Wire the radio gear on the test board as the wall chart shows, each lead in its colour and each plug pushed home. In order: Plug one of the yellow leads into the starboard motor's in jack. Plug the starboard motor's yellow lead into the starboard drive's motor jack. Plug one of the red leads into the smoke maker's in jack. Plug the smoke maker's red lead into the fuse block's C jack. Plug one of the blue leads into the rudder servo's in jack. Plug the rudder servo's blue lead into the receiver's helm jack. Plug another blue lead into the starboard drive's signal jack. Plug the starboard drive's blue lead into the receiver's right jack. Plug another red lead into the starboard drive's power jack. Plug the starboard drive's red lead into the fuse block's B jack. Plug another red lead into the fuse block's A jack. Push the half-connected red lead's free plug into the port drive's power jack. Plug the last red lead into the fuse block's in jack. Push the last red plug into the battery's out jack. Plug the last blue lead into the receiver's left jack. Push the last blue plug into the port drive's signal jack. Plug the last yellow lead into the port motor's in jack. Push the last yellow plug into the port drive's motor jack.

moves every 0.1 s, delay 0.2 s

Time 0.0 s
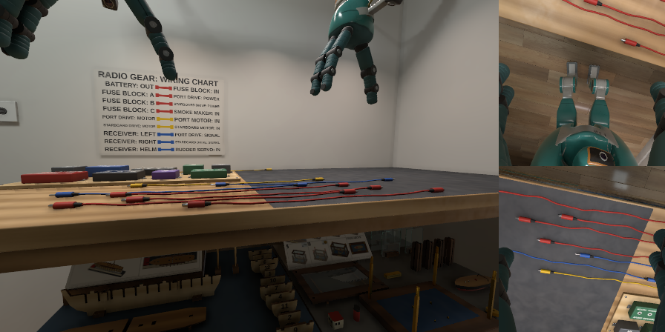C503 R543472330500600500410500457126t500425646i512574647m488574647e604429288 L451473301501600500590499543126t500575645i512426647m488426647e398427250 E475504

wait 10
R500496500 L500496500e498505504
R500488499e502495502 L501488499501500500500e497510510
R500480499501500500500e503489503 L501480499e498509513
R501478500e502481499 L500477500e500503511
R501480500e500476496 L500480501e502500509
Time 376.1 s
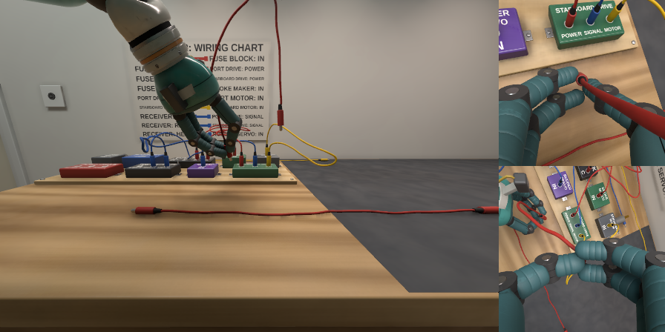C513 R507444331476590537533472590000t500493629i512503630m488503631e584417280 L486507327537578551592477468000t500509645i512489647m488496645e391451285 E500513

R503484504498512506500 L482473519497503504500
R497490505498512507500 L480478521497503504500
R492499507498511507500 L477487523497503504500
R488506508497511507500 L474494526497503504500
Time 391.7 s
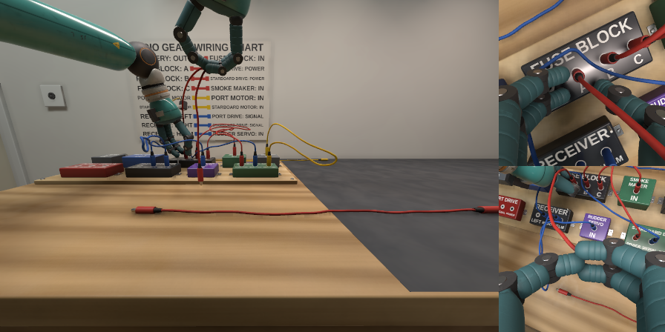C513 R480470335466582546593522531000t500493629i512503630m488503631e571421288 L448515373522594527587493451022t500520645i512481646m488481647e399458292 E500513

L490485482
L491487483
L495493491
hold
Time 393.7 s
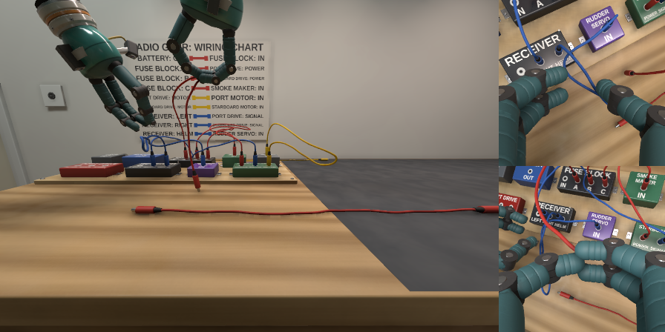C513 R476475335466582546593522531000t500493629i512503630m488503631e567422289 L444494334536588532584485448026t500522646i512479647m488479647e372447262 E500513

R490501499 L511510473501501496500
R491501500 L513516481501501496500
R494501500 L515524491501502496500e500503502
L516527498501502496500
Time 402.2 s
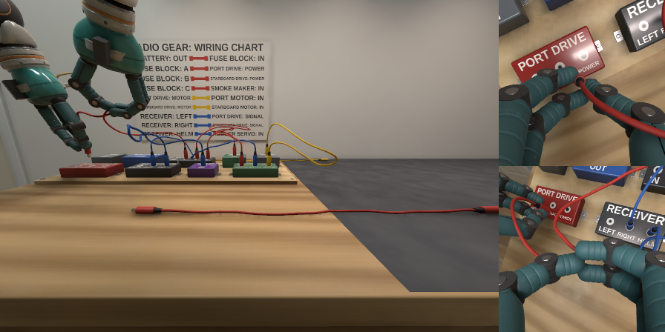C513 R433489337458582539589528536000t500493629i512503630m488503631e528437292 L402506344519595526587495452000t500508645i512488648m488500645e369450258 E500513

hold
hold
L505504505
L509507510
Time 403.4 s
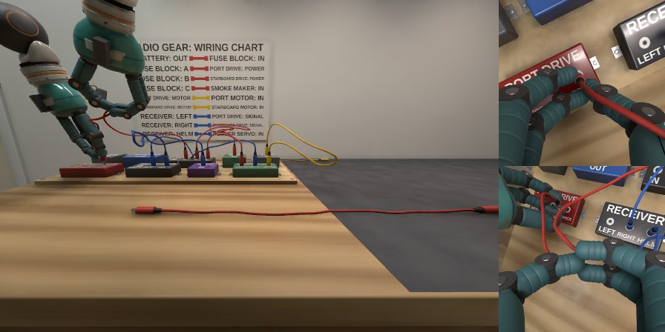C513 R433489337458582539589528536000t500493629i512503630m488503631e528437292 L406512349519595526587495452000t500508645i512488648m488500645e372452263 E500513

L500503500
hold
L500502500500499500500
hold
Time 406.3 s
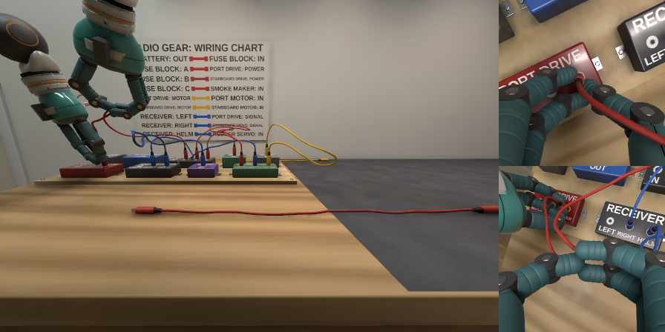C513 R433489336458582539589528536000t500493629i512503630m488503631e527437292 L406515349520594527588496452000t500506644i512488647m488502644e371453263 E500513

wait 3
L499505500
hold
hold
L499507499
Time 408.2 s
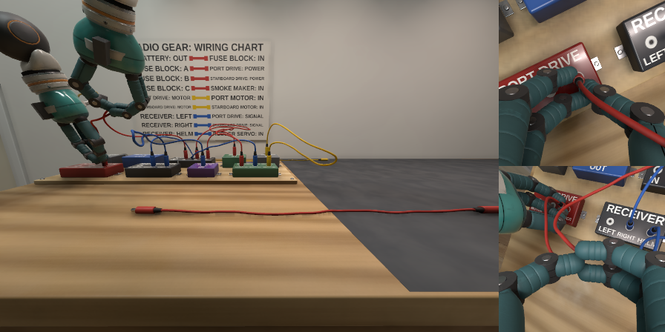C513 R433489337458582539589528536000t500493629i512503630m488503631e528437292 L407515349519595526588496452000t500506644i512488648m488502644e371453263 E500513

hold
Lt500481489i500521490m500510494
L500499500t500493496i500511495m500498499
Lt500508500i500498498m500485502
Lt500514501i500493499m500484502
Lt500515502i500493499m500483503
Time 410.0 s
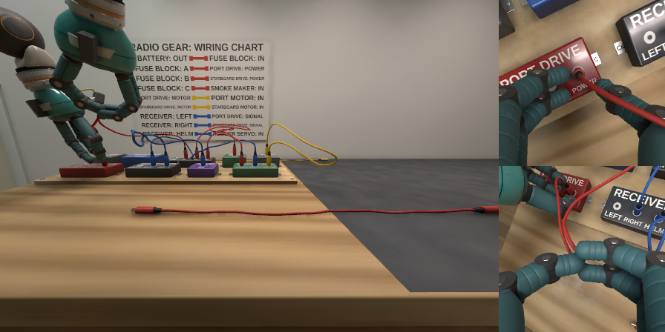C513 R432491329457582538587527542000t500492629i512505630m488505630e530434291 L406513347519594527588496452023t500521646i512481646m488481647e370452261 E500513

R500500498i500513500m500514500 L491482484
Rm500508500 L493480486
L495480490
R500498499i500502500 L497482494
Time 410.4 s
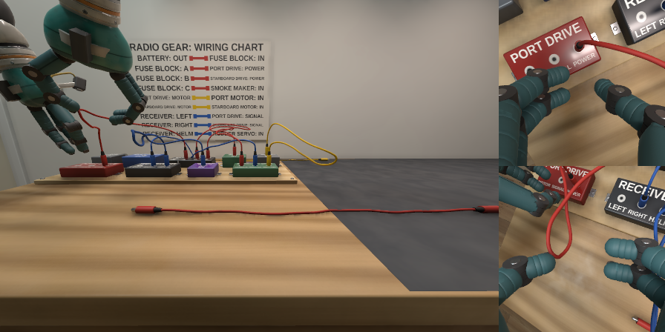C513 R433491326456582537586527543044t500468631i512529632m488528632e531433291 L402506340519594527588496452023t500521646i512481646m488481647e367449254 E500513

R501494497 L498487496
R502491495 L498493497
R502489494
R502487493
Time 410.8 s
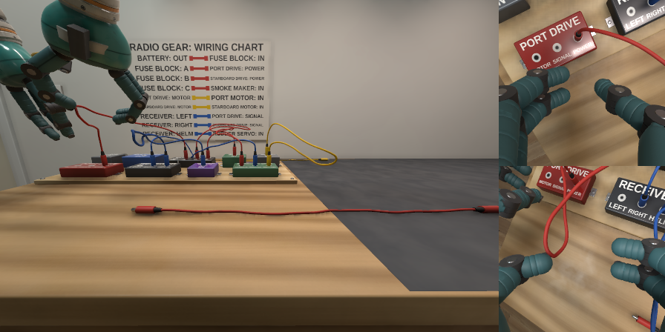C513 R433490325456582537586527543050t500466631i512533632m488533632e531433291 L400499337519594527588495452023t500521646i512481646m488481647e366447251 E500513

R502485494
R501482496
R501479498
R501483499
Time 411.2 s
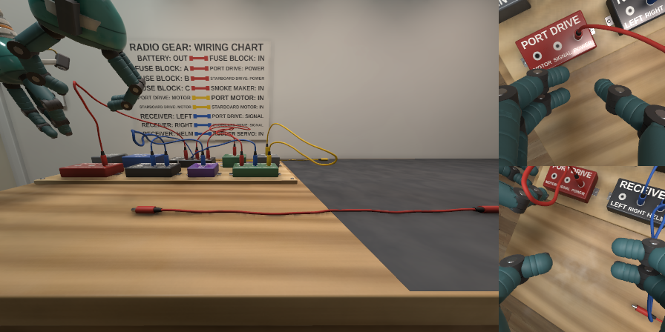C513 R434484322456582537586527543050t500466631i512533632m488533632e532429290 L400498337519594526588495452023t500521646i512481646m488481647e366447250 E500513

hold
hold
hold
hold
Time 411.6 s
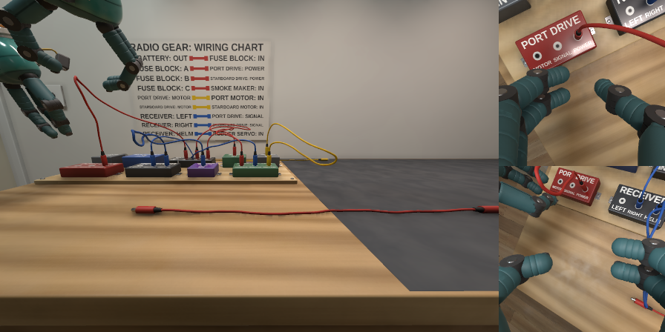C513 R434478322456582537586527543050t500466631i512533632m488533632e533427289 L400498337519594526588495452023t500521646i512481646m488481647e366447250 E500513

hold
hold
hold
hold
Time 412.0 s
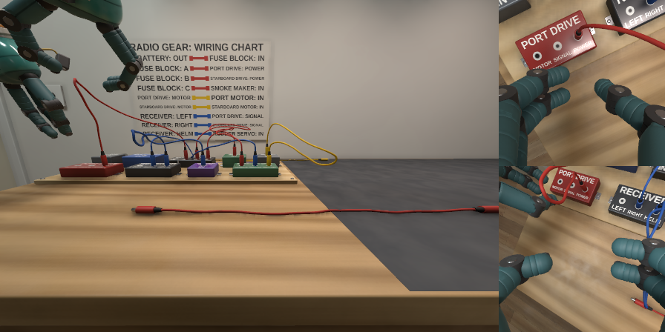C513 R434478322456582537586527543050t500466631i512533632m488533632e533427289 L400498337519594526588495452023t500521646i512481646m488481647e366447250 E500513

hold
hold
hold
R522501498500494496500t500508499i500492499m500492499e519496504 Lt500502500i500498500m500498500
R543503496499488493500t500512499i500488499m500488499e540493507
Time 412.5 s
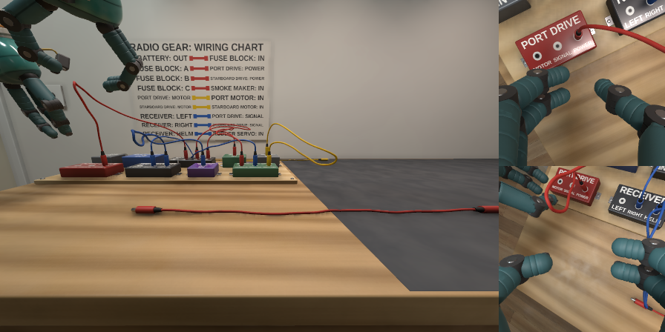C513 R434478322456582537586527543050t500466631i512533632m488533632e533427289 L400498337519594526588495452023t500521646i512481646m488481647e366447250 E500513

R553503495499487493500e548496508 Lm500498500
R552504494499487492500t500511499i500488499m500488499
R551504494498486492500t500500499i500499499m500499499 L500500500
R551503494498486492500t500501499i500499499m500499499
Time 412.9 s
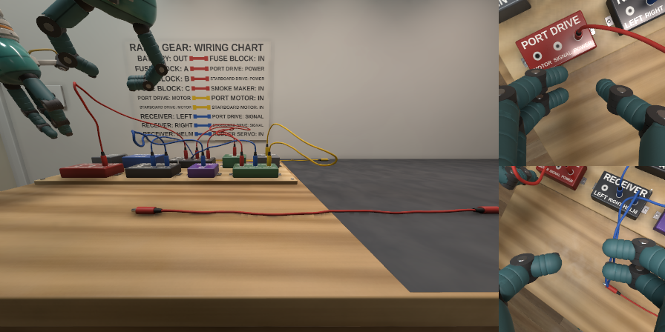C513 R449479320458585531581521555031t500476630i512523631m488524631e547425291 L400498337519594526588495452026t500522646i512479647m488480647e366447250 E500513

R551503494498486491500i500496500m500496500
R551504494498486491500t500503500i500495500m500496500e539503496
R551504494499486492500t500504500m500496500e539502493
R551504494499487492500t500505500m500497500
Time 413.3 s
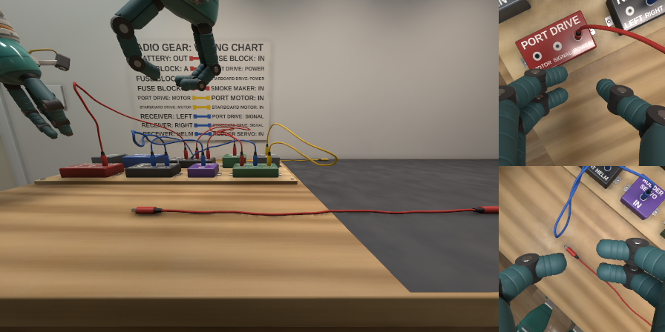C513 R472481317463590521570512570024t500479629i512519630m488520630e566428293 L400498337519594526588495452026t500522646i512479647m488479647e366447250 E500513

R550504494498487492500t500499500m500500501
R550504495498486492500t500500499i500498499m500498499
R550503494499486492500t500502500i500499500m500499500
R550504494499487491500t500502500e531503485
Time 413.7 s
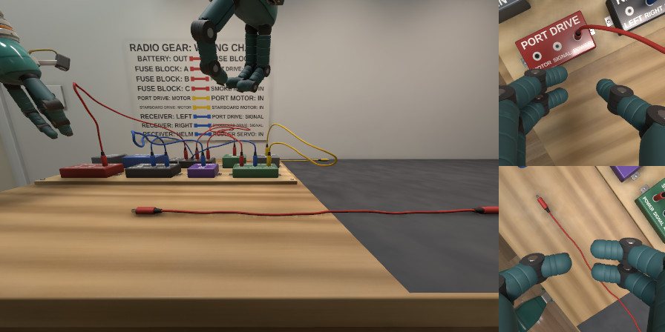C513 R494483314470594513555506583016t500483629i512515630m488515630e584430289 L400498337519594526588495452026t500522646i512479647m488479647e366447250 E500513

R548506495499487491500t500503499i500498499m500497499e528504485
R544511495498486492500t500501500i500499500m500499500e525506486
R538521495498486492500i500500501m500500501
R530530496499487492500t500500501i500501501m500501501
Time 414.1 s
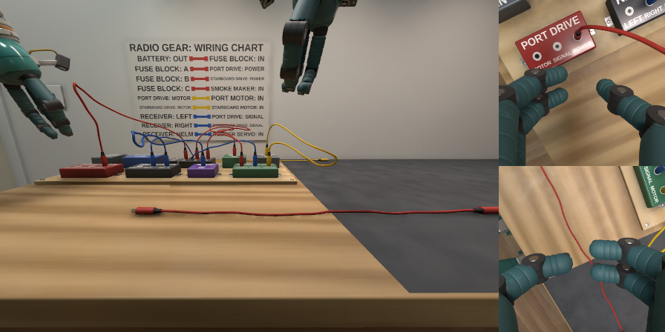C513 R514483310478597508540502592014t500483629i512514630m488515630e599431281 L401497336520594526587495452026t500522646i512479647m488479647e367446250 E500513

R523539497499487492500
R518545498499486492500
R517548498499486492500
R516545498499487493500
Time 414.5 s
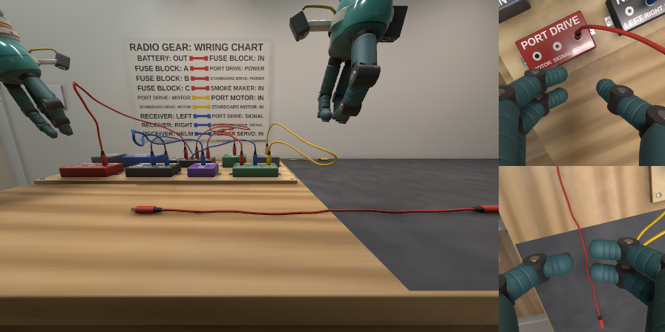C513 R529495309488599502520500598013t500484629i512514631m488514631e605438280 L400498337519594526588495452026t500522646i512479647m488479647e366447251 E500513

R509527498500493496500e500508503
R502509499500498498500
hold
R500500500500500500500
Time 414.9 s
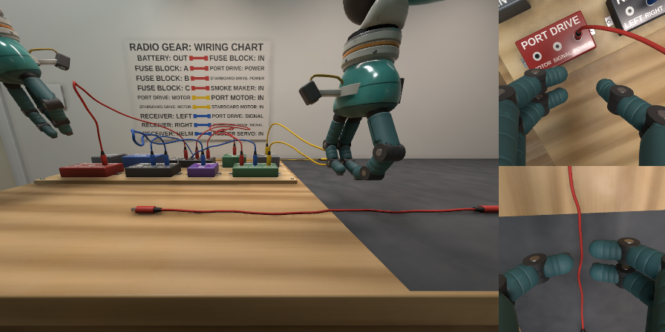C513 R537515308499600499500501600013t500484629i512514631m488514631e606445282 L400498337519594526588495452026t500522646i512479647m488479647e366447250 E500513

R501501500
R500510500
R500520499501501500500
R500523499
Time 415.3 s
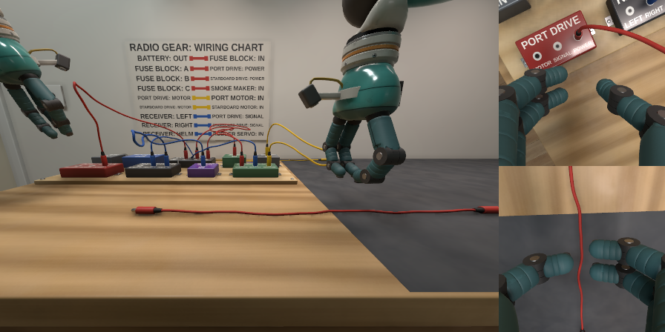C513 R537516308500600499500501600013t500484629i512514631m488514631e605445283 L400498337519594526588495452026t500522646i512479647m488479647e366447250 E500513

R500520500
R500516499
R500512499
R500509500
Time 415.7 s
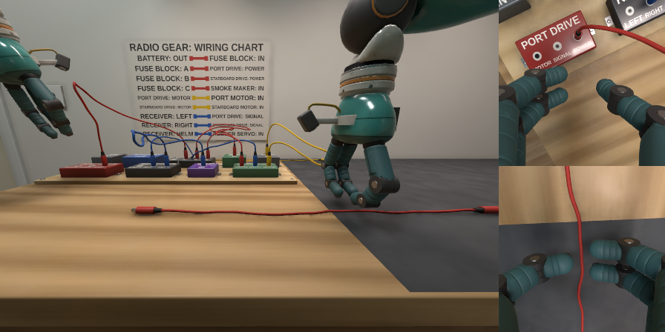C513 R537525308500600500501500600013t500484629i512514631m488514631e605449284 L400498337519594526588495452026t500522646i512479647m488479647e366447250 E500513

R500506500
R500503500
hold
hold
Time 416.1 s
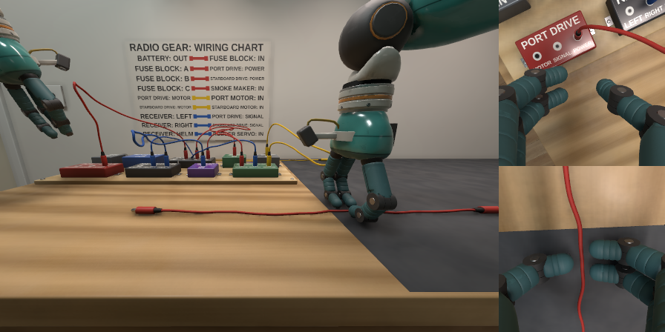C513 R537529307500600500501500600013t500484629i512514630m488514631e605451285 L400498337519594526588495452026t500522646i512479647m488479647e366447250 E500513

Rt500505500i500495500m500495500
hold
Rm500495500
Rt500504500i500495500m500495500
Ri500495500m500495500
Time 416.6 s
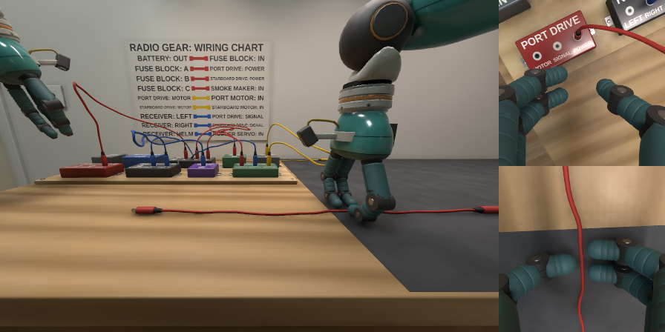C513 R537529308500600501501499600007t500488629i512511630m488511630e605451285 L400498337519594526588495452026t500522646i512479647m488479647e366447251 E500513

Rt500503500m500495500
Rt500503500i500496500
Rt500504500i500496500m500495500
Ri500495500
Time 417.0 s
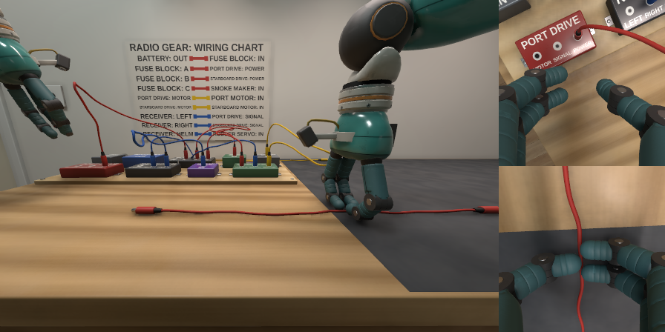C513 R537529308500600501501499600000t500491629i512507630m488507630e605451285 L400498337519594526588495452026t500522646i512479647m488479647e366447251 E500513

Rt500504500i500495500m500495500
Rt500501499i500499499m500499499
Rt500503498i500497498m500497498
Rt500505496i500496497m500495497
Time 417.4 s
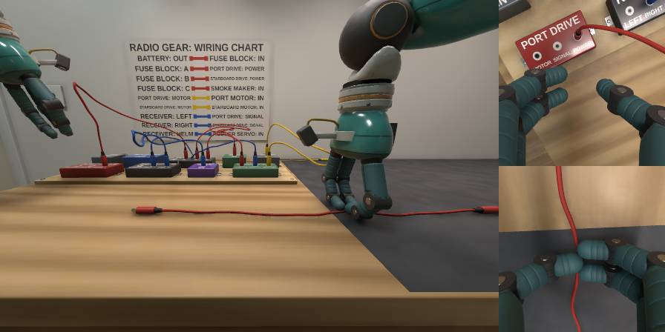C513 R537529308500600501501499600000t500492630i512504631m488504632e605451285 L400498337519594526588495452026t500522646i512479647m488479647e366447251 E500513

hold
R500500500
R500496500
R500490500
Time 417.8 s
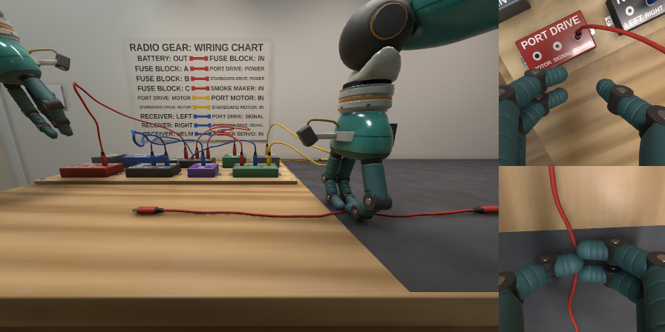C513 R537529308500600501501499600000t500492629i512504630m488504631e605451285 L400498337519594526588495452026t500522646i512479647m488479647e366447250 E500513

R500484500
R500477499501500501500e504486493 Le500500500
R501469499502501503500e509483488
R501462500503501504500e512483485
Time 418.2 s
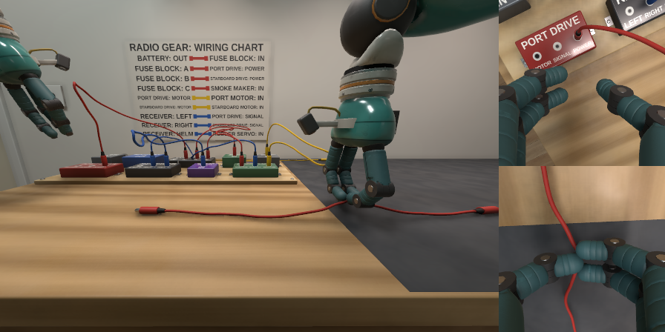C513 R537524307500600501501499600000t500492629i512503630m488503631e605449284 L400498337519594526588495452026t500522646i512479647m488479647e366447250 E500513

R501457500504501505500e510483484
R500455500504502505500e510482483
R500454500504502505500
R501453500504501504500
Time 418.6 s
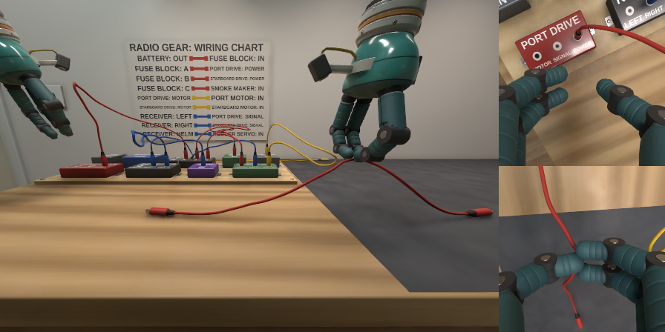C513 R537506307493600506502494600000t500493629i512503630m488503631e609442278 L400498337519594526588495452026t500522646i512479647m488479647e366447250 E500513

R501453500504501504500
R501454500504502504500
R500454500504502505500
R500454500504501505500e502486488
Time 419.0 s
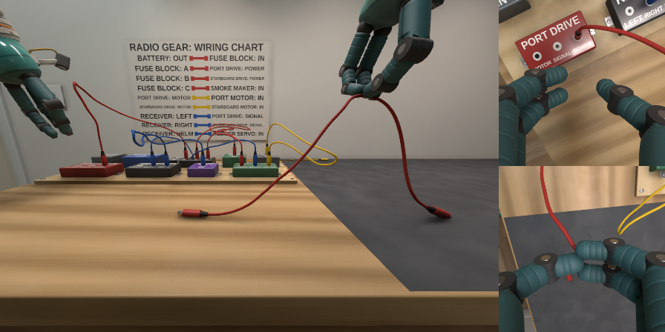C513 R537488307487598512505488599000t500493629i512503630m488503631e613435271 L400498337519594526588495452026t500522646i512479647m488479647e366447250 E500513

R501454500504501504500
R501454500504501504500
R500454500504502505500
R500454500504502505500
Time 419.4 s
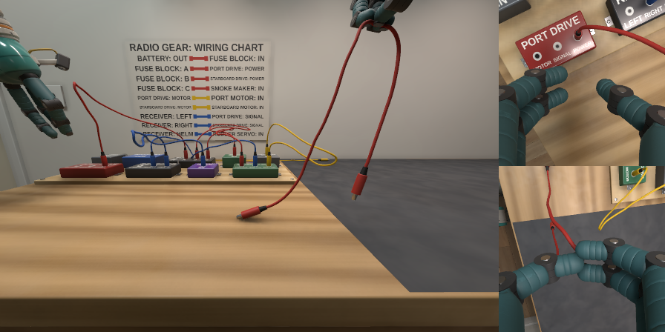C513 R537465307480596520508481598000t500493629i512503630m488503631e614430266 L400498337519594526588495452026t500522646i512479647m488479647e366447250 E500513

R500454500505501505500
R500455499505501504500e495487494
R500458499504501504500e494486495
R500463500503501503500e493488498
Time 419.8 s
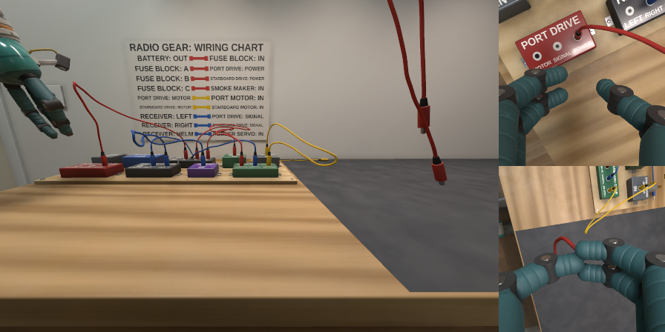C513 R537444307473592527512475596000t500493629i512503630m488503631e613425264 L400498337519594526588495452026t500522646i512479647m488479647e366447250 E500513

R500470500
R500475501
R499477501
R500478500
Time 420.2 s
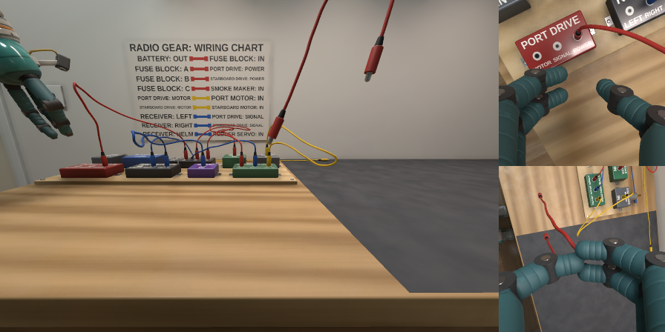C513 R538429307470590530514473595000t500493629i512503630m488503631e609420263 L400498337519594526588495452026t500522646i512479647m488479647e366447250 E500513

R500479500
R500484500
R500492500
hold
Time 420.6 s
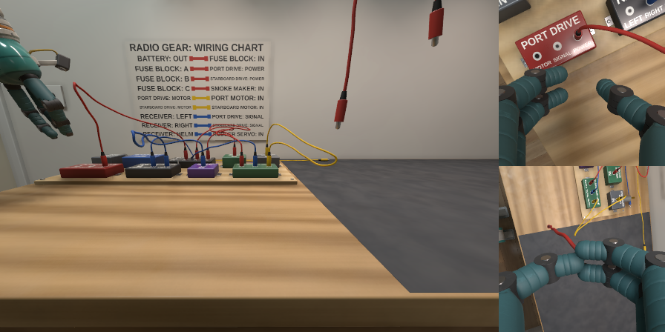C513 R538419307470590530513473595000t500493629i512503630m488503631e605416264 L400498337519594526588495452026t500522646i512479647m488479647e366447250 E500513

hold
hold
hold
hold
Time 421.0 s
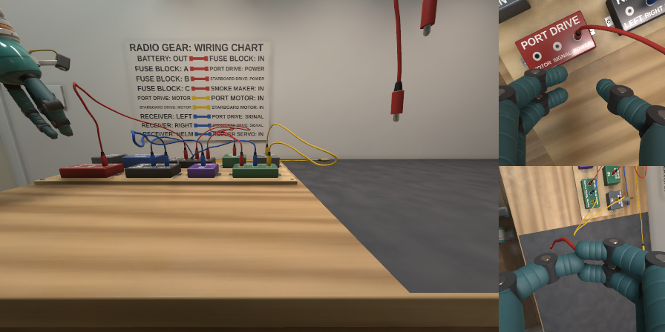C513 R538418307470591530513473595000t500493629i512503630m488503631e604415264 L400498337519594526588495452026t500522646i512479647m488479647e366447250 E500513

hold
hold
B500502500
B500506500
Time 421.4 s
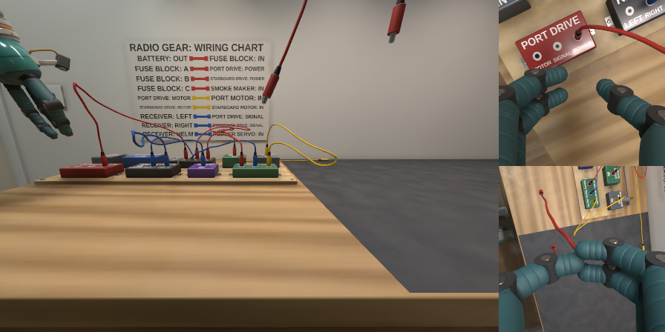C513 R538418307470590530513473595000t500493629i512503630m488503631e604415264 L400498337519594526588495452026t500522646i512479647m488479647e366447250 E500513

B500510500
B500514500
B501518500
R499500500 B501522500
